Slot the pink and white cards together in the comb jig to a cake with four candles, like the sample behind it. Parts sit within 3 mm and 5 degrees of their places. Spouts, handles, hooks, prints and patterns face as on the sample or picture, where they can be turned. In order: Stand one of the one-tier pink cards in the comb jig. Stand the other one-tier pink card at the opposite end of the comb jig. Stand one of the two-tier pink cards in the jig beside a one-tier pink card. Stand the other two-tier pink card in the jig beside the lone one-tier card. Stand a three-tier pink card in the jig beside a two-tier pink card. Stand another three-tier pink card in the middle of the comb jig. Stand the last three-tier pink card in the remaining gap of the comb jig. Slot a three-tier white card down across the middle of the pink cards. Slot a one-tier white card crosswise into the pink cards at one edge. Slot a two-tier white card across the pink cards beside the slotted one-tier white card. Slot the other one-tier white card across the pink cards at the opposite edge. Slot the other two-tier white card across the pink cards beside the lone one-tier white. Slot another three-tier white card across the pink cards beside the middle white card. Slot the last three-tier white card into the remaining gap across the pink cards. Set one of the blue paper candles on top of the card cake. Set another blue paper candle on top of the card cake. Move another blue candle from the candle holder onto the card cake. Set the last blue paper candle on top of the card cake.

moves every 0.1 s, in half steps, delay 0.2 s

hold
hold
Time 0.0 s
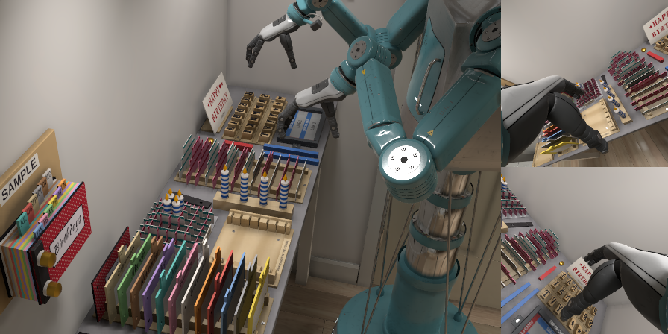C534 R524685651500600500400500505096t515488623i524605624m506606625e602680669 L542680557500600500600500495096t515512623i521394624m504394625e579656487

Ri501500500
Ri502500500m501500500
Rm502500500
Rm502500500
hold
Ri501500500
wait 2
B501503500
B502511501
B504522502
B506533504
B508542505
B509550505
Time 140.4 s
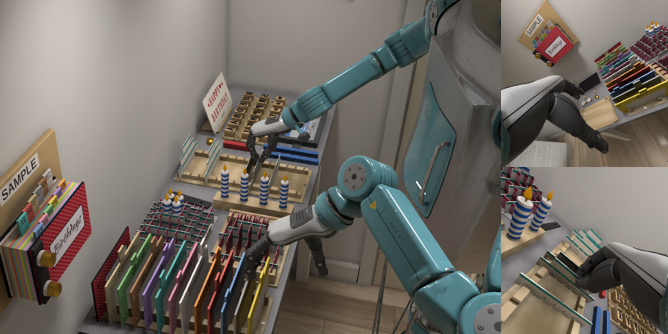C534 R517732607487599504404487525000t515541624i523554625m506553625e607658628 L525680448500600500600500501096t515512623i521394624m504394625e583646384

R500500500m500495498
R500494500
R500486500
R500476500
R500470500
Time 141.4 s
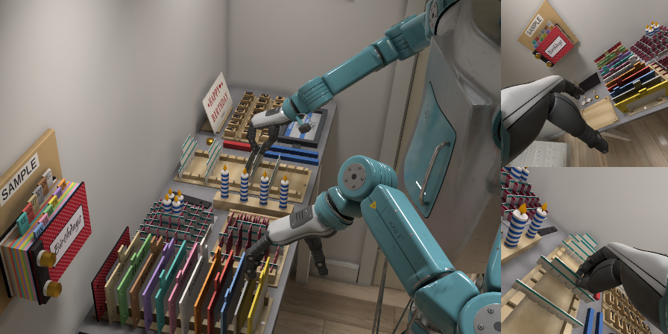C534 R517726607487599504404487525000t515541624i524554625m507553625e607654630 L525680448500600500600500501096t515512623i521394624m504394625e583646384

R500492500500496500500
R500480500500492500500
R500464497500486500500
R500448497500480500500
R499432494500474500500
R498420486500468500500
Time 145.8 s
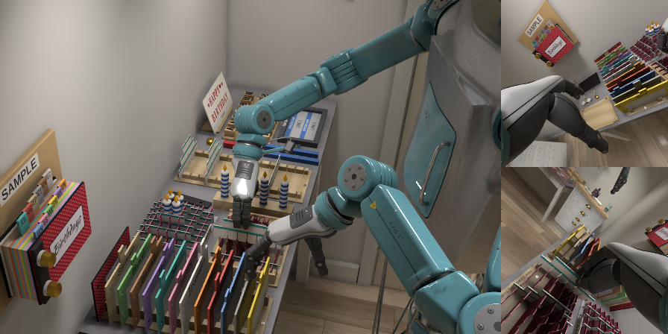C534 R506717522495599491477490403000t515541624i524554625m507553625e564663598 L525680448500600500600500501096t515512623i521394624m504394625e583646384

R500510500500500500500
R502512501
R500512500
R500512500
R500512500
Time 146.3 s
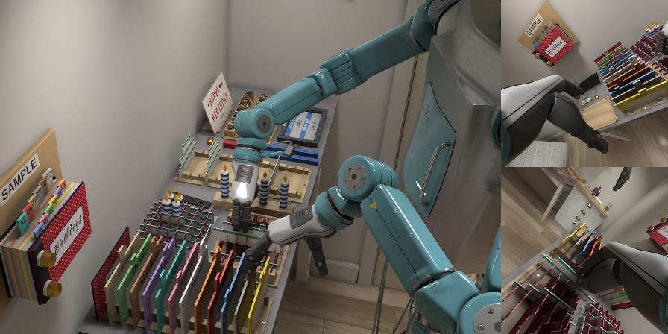C534 R506720522495599491477490403000t515541624i524554625m506553625e564663597 L525680448500600500600500501096t515512623i521394624m504394625e583646384

R500510500
R500510500
R500510500
R500508500
hold
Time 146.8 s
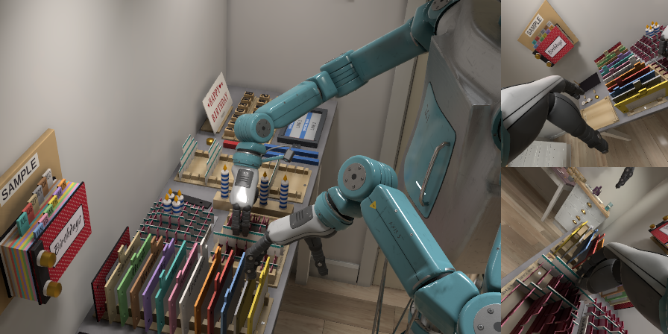C534 R506723522495599491477490403000t515541624i524554625m506553625e564664596 L525680448500600500600500501096t515512623i521394624m504394625e583646384

R500502500
hold
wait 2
R500502500500498500500
R501504498
R501504498500496500500
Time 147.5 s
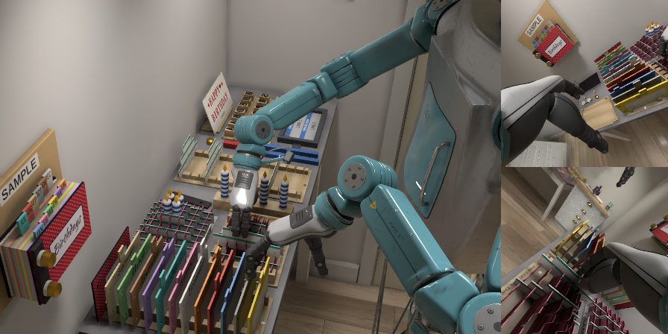C534 R506724522495599491477490403000t515541624i524554625m506553625e564664596 L525680448500600500600500501096t515512623i521394624m504394625e583646384

R500506500
R500506500500498500500
R500506500502498501500
R500508500
R500510500
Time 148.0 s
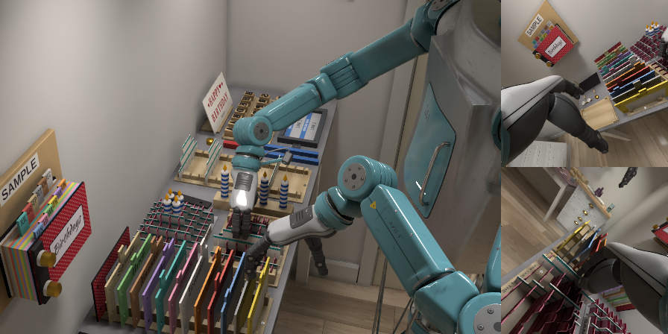C534 R506725522495599491479490403000t515541624i524554625m506553625e564665595 L525680448500600500600500501096t515512623i521394624m504394625e583646384

R501512498
R501512498
R500512500
R500510500
hold
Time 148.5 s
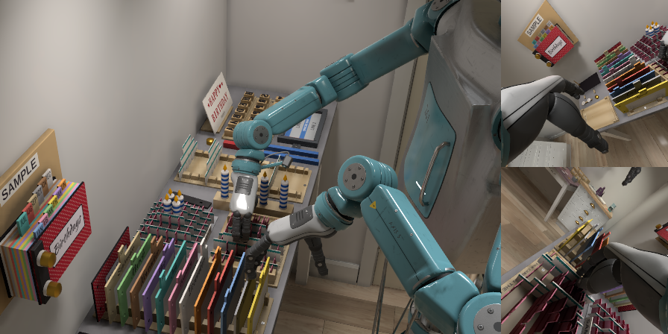C534 R506727522495600492480491402000t515541624i524554625m506553625e564665594 L525680448500600500600500501096t515512623i521394624m504394625e583646384

hold
R502502501
hold
hold
hold
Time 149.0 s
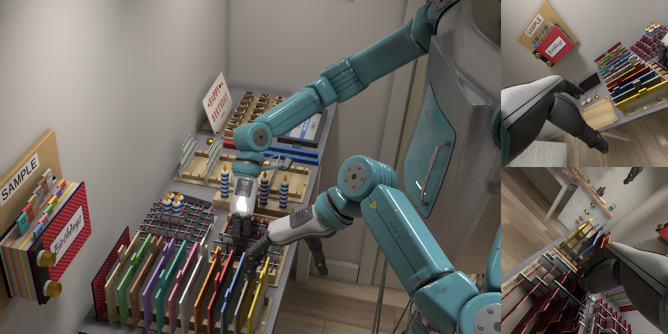C534 R506728522495600492480491402000t515541624i524554625m506553625e564666594 L525680448500600500600500501096t515512623i521394624m504394625e583646384

hold
Rt500504499i499498499m500498499
Rt501500500i500499500m500499500
Rt500499500i500501500m500501500
Rt500499500i500502500m500502500
Rt500498500i500503500m500503500
Rt500497500i500503500m500503500
Rt500495500i500504500m500505500
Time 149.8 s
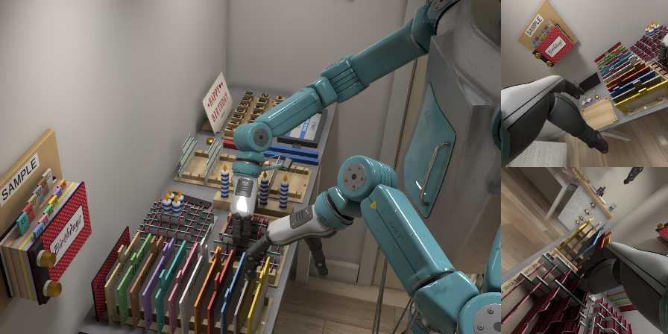C534 R506729522495600492480491402000t515539624i524555625m506554625e564666594 L525680448500600500600500501096t515512623i521394624m504394625e583646384

Rt500495500
Ri500503500m500503500
hold
hold
hold
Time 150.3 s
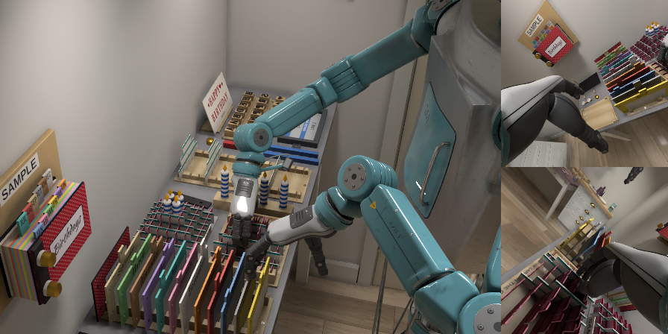C534 R506729522495600492480491402012t515533624i524560625m506560625e564666594 L525680448500600500600500501096t515512623i521394624m504394625e583646384

R498492499497500500500
R498484499494502498500
R498480496492504497500
R495480489492506497500
R493488485492506497500
R493496485494504498500
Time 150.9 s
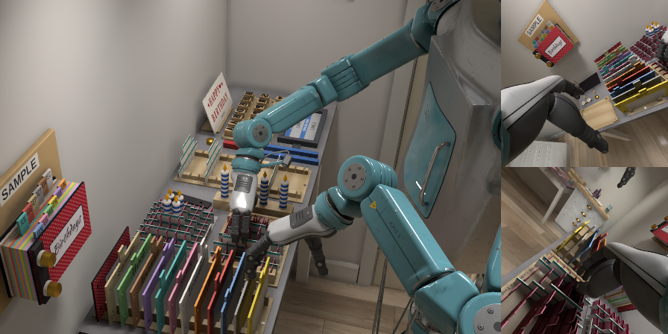C534 R506725521496599488478487403013t515533624i524561625m506560625e565666594 L525680448500600500600500501096t515512623i521394624m504394625e583646384

R497502490
hold
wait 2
R500502500
R500506500
R500508500
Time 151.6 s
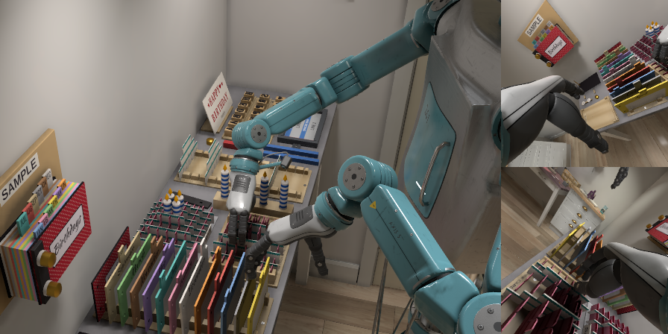C534 R505725519496599485475484404013t515533624i524561625m506560625e564666593 L525680448500600500600500501096t515512623i521394624m504394625e583646384

R502510501
R502512501t501500500
R500512500
R500510500
R502512501
